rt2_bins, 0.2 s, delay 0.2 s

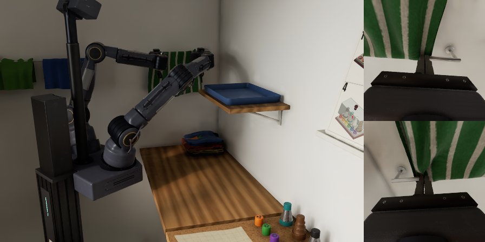R 711 -38 576, 55 83 9, -84 55 0, 2. L 508 94 576, 54 83 9, -84 55 0, 1. Base. Camera -755 -1337 729, 69 67 -27, 69 -72 -1

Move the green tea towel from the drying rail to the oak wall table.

0 126 130 127 128 128 128 255 129 127 129 128 128 128 243 128 128 128
